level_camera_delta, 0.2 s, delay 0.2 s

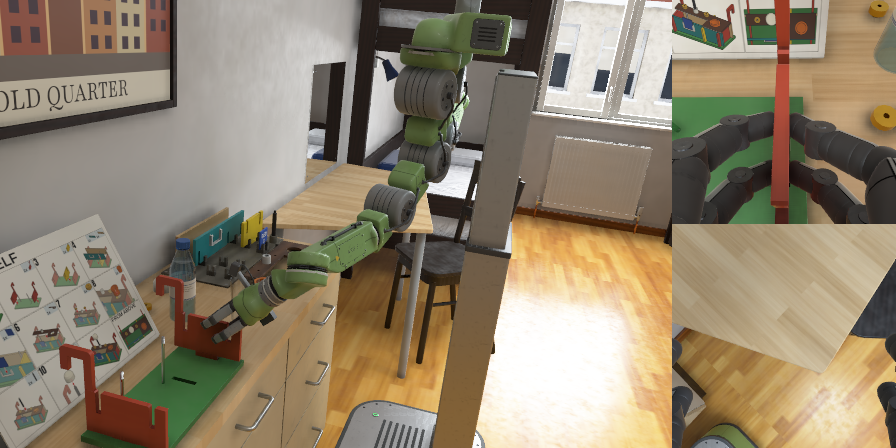R 397 435 2258, -25 90 36, 88 5 48, 126, tips 18 -74 147, 18 74 147, -18 74 147, -18 -74 147. L -198 608 1071, -73 66 18, 28 5 96, 1, tips 18 7 145, 18 -10 145, -18 -9 145, -18 8 146. Base. Camera 686, 3 32 95, 100 -9 0

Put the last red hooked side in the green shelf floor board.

R500500500i500500500m500500500 L500509500500500500499t500466475i500550453m500550454r500451457 B500500500
